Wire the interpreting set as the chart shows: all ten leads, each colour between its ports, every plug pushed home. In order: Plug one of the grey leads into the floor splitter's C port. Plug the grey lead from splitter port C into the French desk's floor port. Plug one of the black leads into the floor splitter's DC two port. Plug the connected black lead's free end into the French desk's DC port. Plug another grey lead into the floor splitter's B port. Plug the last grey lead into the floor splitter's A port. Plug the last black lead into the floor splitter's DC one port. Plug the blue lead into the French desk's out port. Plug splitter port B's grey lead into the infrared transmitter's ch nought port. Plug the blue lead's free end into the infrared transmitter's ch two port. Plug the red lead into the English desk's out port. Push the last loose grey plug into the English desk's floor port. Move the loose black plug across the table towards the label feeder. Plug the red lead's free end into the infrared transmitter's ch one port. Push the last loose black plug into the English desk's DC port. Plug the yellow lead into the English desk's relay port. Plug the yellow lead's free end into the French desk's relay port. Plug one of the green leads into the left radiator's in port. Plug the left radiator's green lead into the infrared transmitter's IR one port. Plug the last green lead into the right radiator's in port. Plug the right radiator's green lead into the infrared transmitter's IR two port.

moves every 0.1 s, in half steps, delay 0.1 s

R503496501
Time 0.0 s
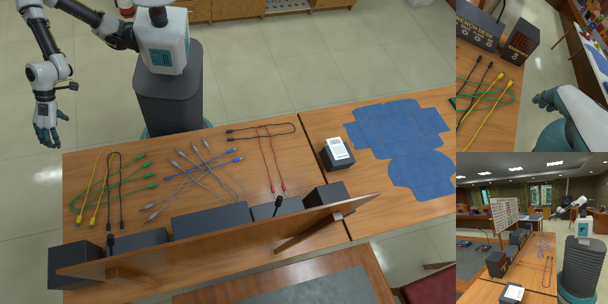C563 R368742382500600500494500400096t515488623i521606624m504606625r487607622l472604602e349663480

Rm500498500
Ri498500500m500481499r500489501l500498501
Ri496500500m500456485r500458494l502476507
Ri495500500m502445462r502436467l506446496
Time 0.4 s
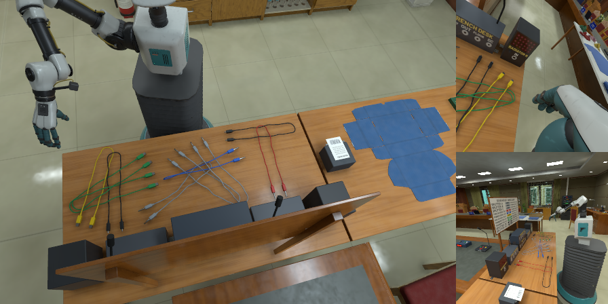C563 R368742382500600500494500400092t515488623i519606624m504585623r487591622l472598605e349663480

Rm502458456r503449447l507439468
Ri498500500m502482468r502476456l504462454
Rl502488463
Rm500499494l500500483
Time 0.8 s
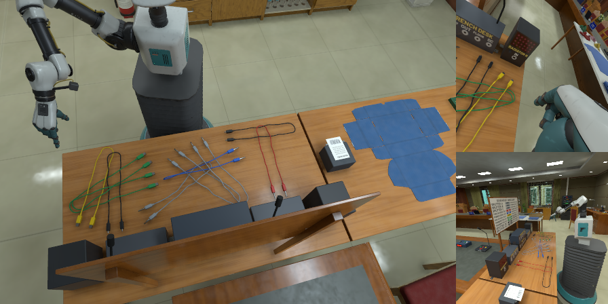C563 R368742382500600500494500400072t515488623i516605624m506544578r490539570l478539563e349663480

Rm500500496r500501495l501500494
R502492504r500500498
R502482504r500500498e496492505
R502468504498500501500r500500499e497476504
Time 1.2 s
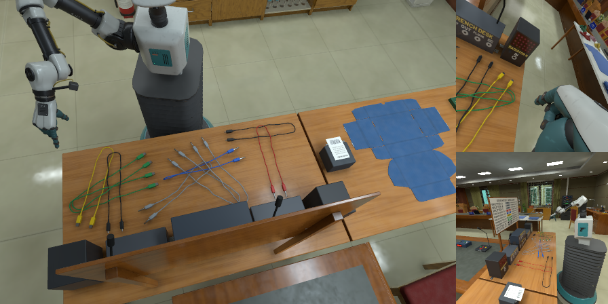C563 R367741383500600500494500400072t515488623i516605624m506544575r490540568l479539560e350663481

R504452503e501456502
R504444503e507444501
R504436503e514436501
R503440501e514438501
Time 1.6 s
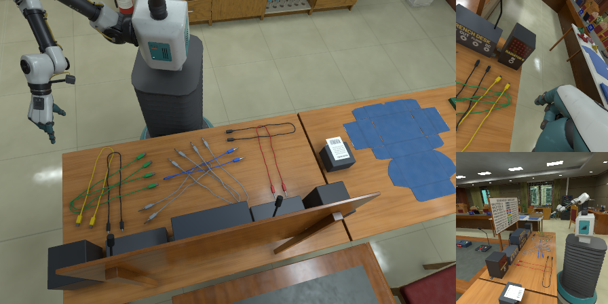C563 R368730383500600500494500400072t515488623i516605624m506544575r490540567l479539559e352652481

R503446501e509446500
R503450501e504450500
R503450501e504450500
R503452501e502452499
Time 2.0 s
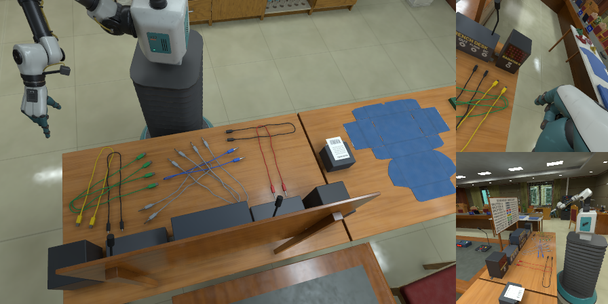C563 R368722383500600500494500400072t515488623i516605624m506544575r490540567l479539559e355641481

R503452501e501452497
R503450501e499452498
R503448501e502450499
R503450501e502452499
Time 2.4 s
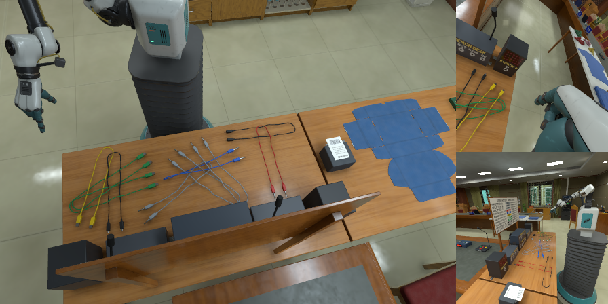C563 R368713383500600500494500400072t515488623i516605624m506544575r490540567l479539559e356630481

R502452499e499454498
R502454499e496456497
R502454499e496454497
R503456501e496456497
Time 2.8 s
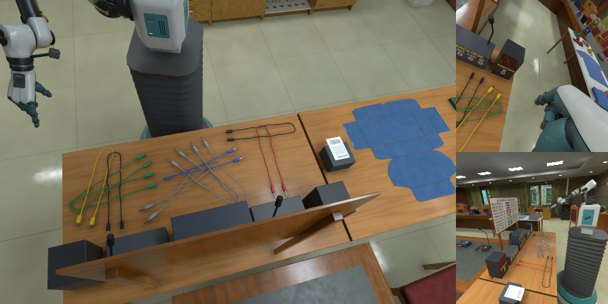C563 R367704383500600500494500400072t515488623i516605624m506544575r490540567l479539559e357621480

R503458501e495460498
R503466501500500500500e486466496
R503478501e485480497
Re487492498
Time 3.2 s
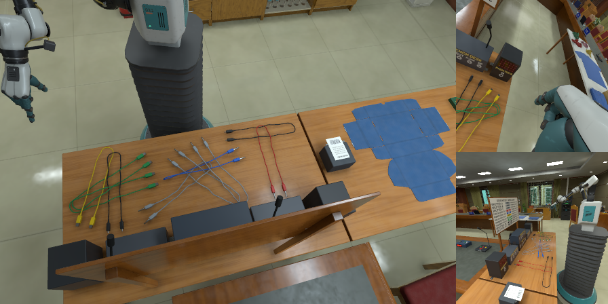C563 R367698383500600500494500400072t515488623i516605624m506544575r490540567l479539559e357614479

hold
hold
hold
hold
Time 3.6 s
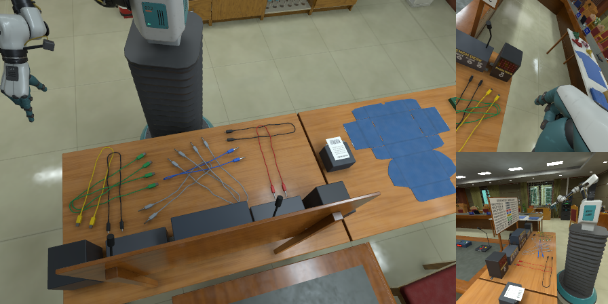C563 R367698383500600500494500400072t515488623i516605624m506544575r490540567l479539559e356614479

R486486496495498503500t500504501i500496501
R466478489489496504500t500512501i500489501
R445470482482494505500t500511501i500488501
R437466480481494506500t500513500i500486500
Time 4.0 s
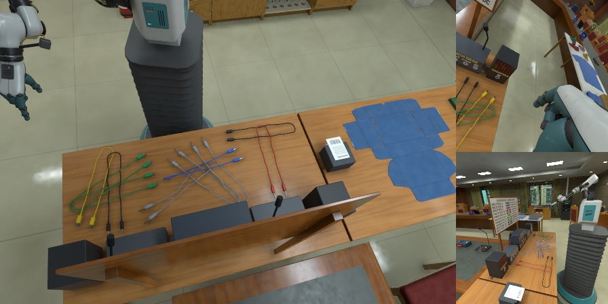C563 R362695380498600494497494400057t515498624i516595625m506544575r490540567l479539559e350619483

R445470482483494507500t500512500i500487500
R460474485485496506500t500513500i500487500
R482484492t500514500i500487500
Rt500512500i500488500
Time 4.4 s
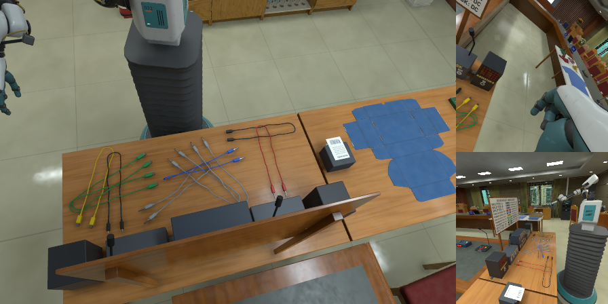C563 R353691377495599484500484401034t515512624i516579625m506544575r490540567l479539559e342626486

Rt500510500i500488500
Rt500509500i500496500
Rt500507500i499496500
Rt500506498i500491498m500500499r500500498
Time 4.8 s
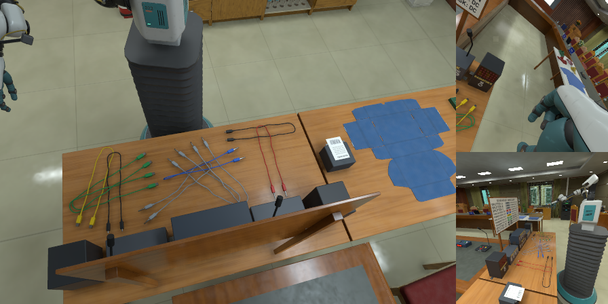C563 R353691377495599484500484401016t515525624i515569625m506544575r490540567l479539559e342626486

Rt500502500i500497500m500499500r500500499
R505494502t501511497i502489497m500500499r500501498l500500499
Rt500499501i500503501m500500501r500501500l500501500
Rt500508498i500492498m500500499r500500499l500500499
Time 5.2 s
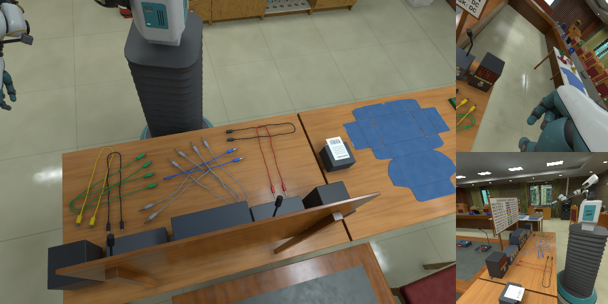C563 R353691377495599484500484401008t516531623i516563624m506544574r490541565l479539559e343626487

Rt499495502i498506502m500500501r500500501l500500501
R503496501
hold
Rt500497500 B500500503
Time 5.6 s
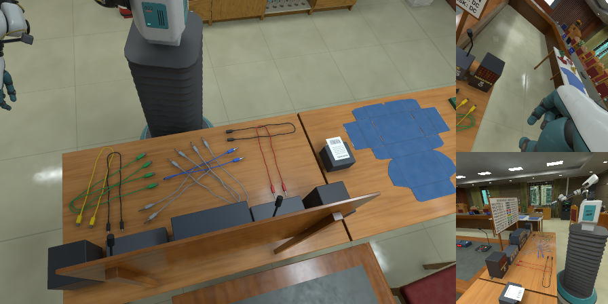C563 R353691377495599484500484401012t515528625i515566626m506544575r490540566l478539560e343626487

Ri500501500 B500500510
B500499521
B500499533
B500498544
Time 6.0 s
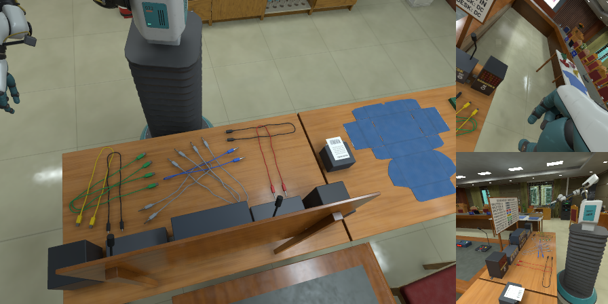C563 R361690371496599484507484401014t515526624i515567626m506544575r490540566l478539560e343626481

B499498555
B499498564
B499498571
B500497576
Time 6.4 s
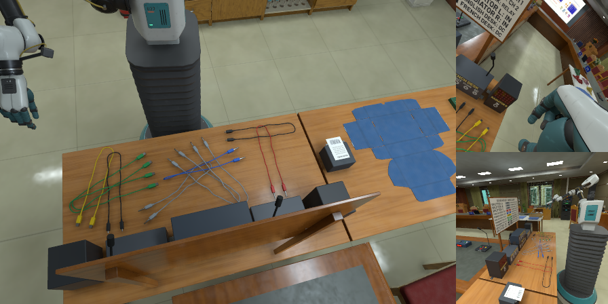C563 R381691359499599484522484404014t515526624i515567626m506544575r490540566l478539560e347626463

B500497582
B500497584
B499497584
B499497584
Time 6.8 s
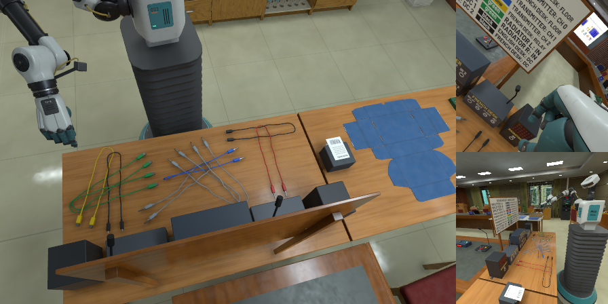C563 R415691346503599484544484412014t515526624i515567626m506544575r490540566l478539560e357626439

B499497580
B500497576
B500497569
B500498563
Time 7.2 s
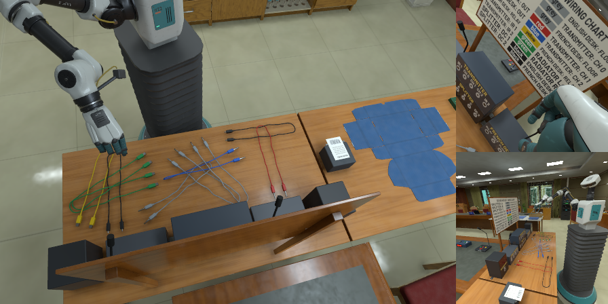C563 R451691341506599485564484424014t515526624i515567626m506544575r490540566l478539560e371626420

B499498554
B500498544
B500499532
B500500521
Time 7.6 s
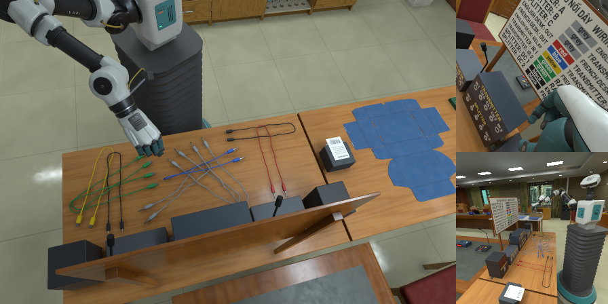C563 R467691342508599486571484432014t515526624i515567626m506544575r490540566l478539560e381626410

hold
hold
hold
hold
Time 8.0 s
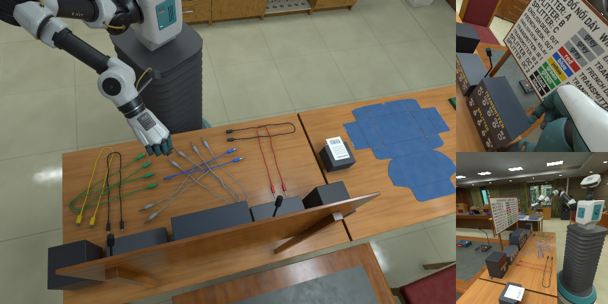C563 R470691343508599486573484433014t515526624i515567626m506544575r490540566l478539560e382626409

hold
hold
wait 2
R500496500
R498496496499500498500
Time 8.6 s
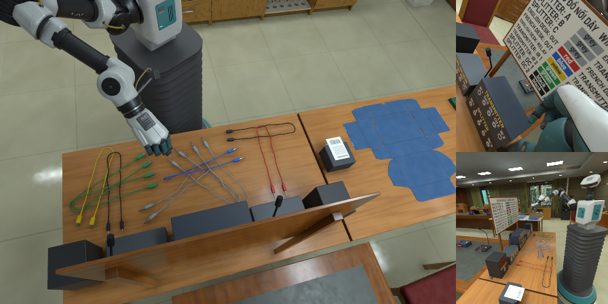C563 R469691343508599486572484433014t515526624i515567626m506544575r490540566l478539560e382626409

R495496491498500496500
R492496486497500495500
R488496479496500493500
R487498473495500491500
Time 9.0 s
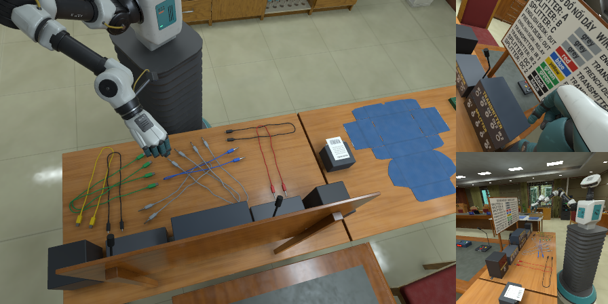C563 R468690340511598485572482433014t515526624i515567626m506544575r490540566l478539560e379630408

R483500468495500491500
R479502466495500491500
R474504462494502489500
R472508458493502488500
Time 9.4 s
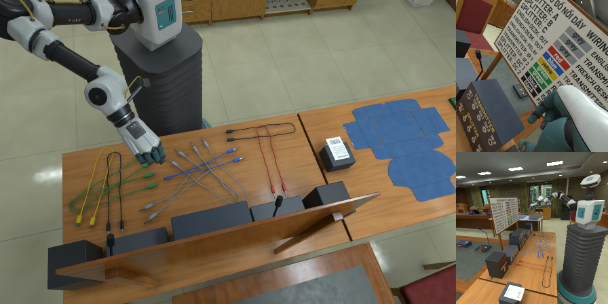C563 R464691333517597481570475434014t515526624i515567626m506544575r490540566l478539560e374639405

R468514454493504488500
R464520451492504489500
R461528450492506489500
R460536451493506488500
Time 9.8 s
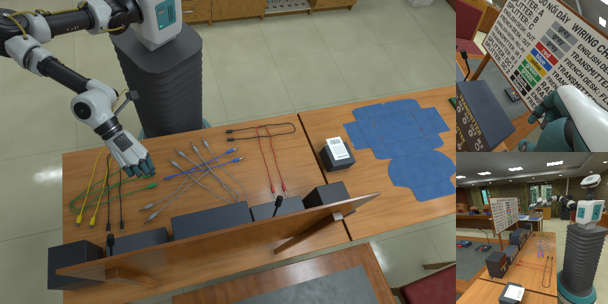C563 R459694324524594477567467433014t515526624i515567626m506544575r490540566l478539560e367654402

R457546451494508489500
R455554452494508489500
R455566456495508491500
R457576460495510491500
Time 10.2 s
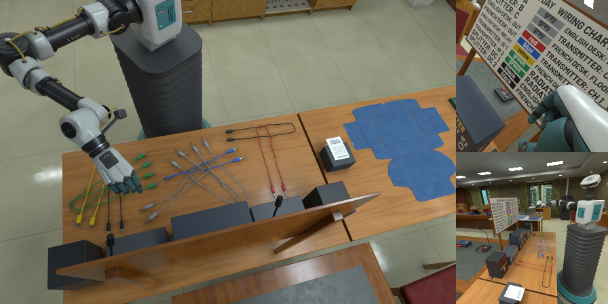C563 R450703314530591472561460432014t515526624i515567626m506544575r490540566l478539560e363673401

R460588465496510493500e500622504
R466594471499510494500
R472604479500510496500
R476614486503510496500
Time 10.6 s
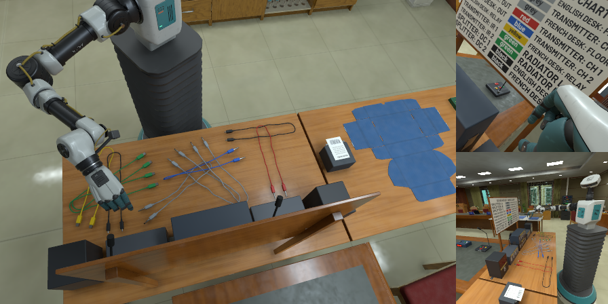C563 R442723307532590469554456428014t515526624i515567626m506544575r490540566l478539560e364696403

R483618493502510499500
R487618498502508504500
R493620504501508511500
R497614506499504519500
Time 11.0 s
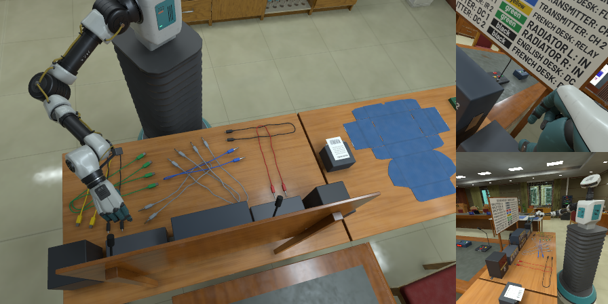C563 R439743305530590469551457425014t515526624i515567626m506544575r490540566l478539560e370716407

R500608509498502526500
R504600511498500533500
R510592515500498537500
R517584518501496538500
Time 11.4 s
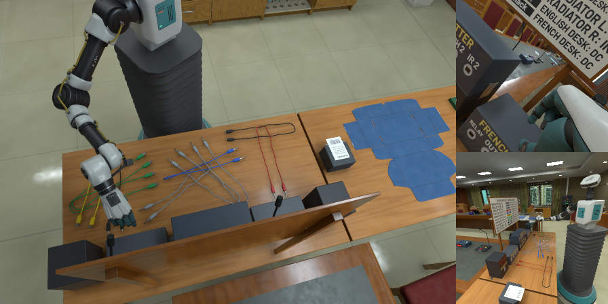C563 R439766307511594468558468425014t515526624i515567626m506544575r490540566l478539560e382731411

R521578522502496538500
R526568527503494535500
R527558529503494530500
R527550529504492528500
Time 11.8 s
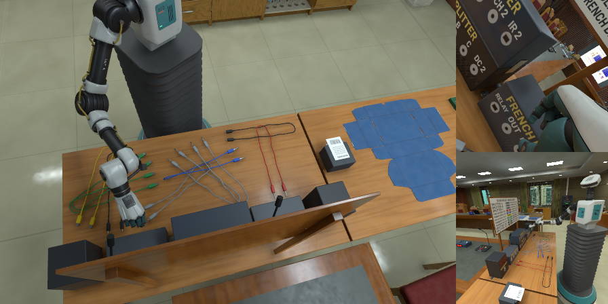C563 R442779311493595470565482426014t515526624i515567626m506544575r490540566l478539560e395740415

R527542529504492525500
R527532524504492520500
R524526523505494518500
R521518518503494514500
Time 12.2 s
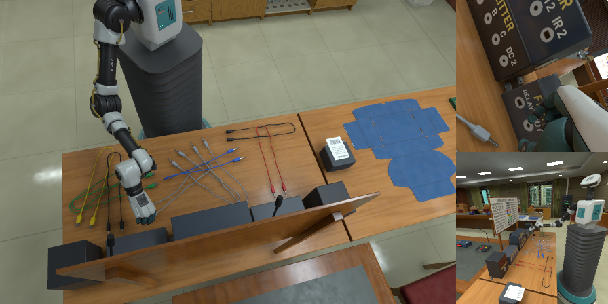C563 R446787315480594472571494430014t515526624i515567626m506544575r490540566l478539560e404745417

R515512515501496511500
R510506510501498506500
hold
R502498504
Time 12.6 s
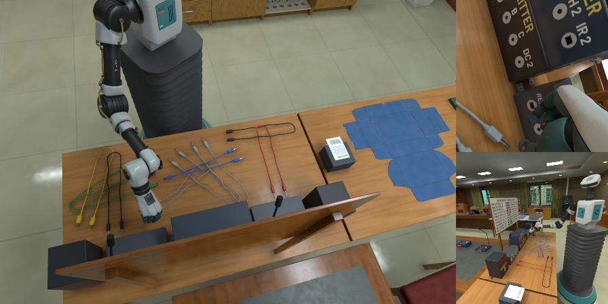C563 R449790318474593473573500431014t515526624i515567626m506544575r490540566l478539560e408746418

hold
hold
hold
R503504510494500506500
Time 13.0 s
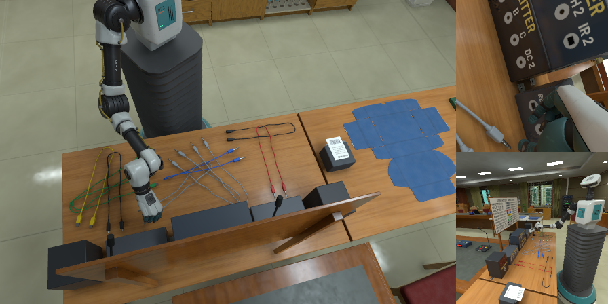C563 R449790318474593473572500431014t515526624i515567626m506544575r490540566l478539560e408746418

R504516516489502513500
R507532526481504519500
R507540530477504524500
R509550529476504522500
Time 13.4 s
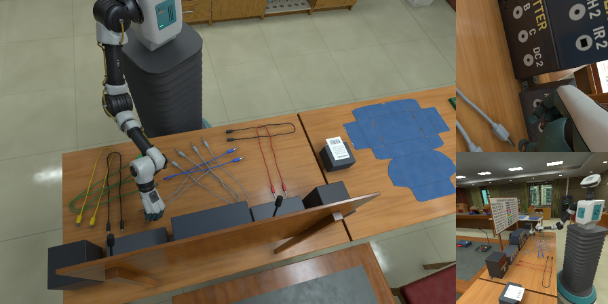C563 R449795321464586464571500430014t515526624i515567626m506544575r490540566l478539560e412750425

R507550521482502517500
R503550514490502510500
R501540506
R502524504
